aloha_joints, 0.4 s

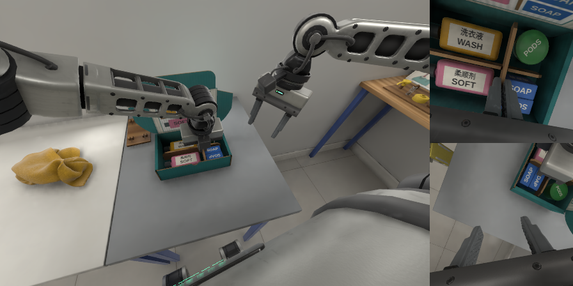R joints 108 78 -105 126 -77 82 -73, 339 -266 981, 0 21 -98, 87 49 10, 61. L joints 98 -11 -118 79 -87 61 81, 421 -115 864, 19 -3 -98, -15 -99 0, 4. Torso joints 406. Base. Head -23 50. Camera 110 -29 1274, 59 -25 -77, -38 -92 0
[1.719, -0.193, -2.058, 1.375, -1.513, 1.063, 1.417, 0.03, 1.892, 1.353, -1.829, 2.191, -1.338, 1.424, -1.276, 0.55, 0.406, 0.000, 0.000, 0.000, -0.395, 0.880]

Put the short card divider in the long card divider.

[1.714, -0.194, -2.058, 1.371, -1.507, 1.066, 1.411, 0.17, 1.893, 1.353, -1.828, 2.192, -1.337, 1.425, -1.275, 0.55, 0.406, 0.000, 0.000, 0.000, -0.395, 0.880]
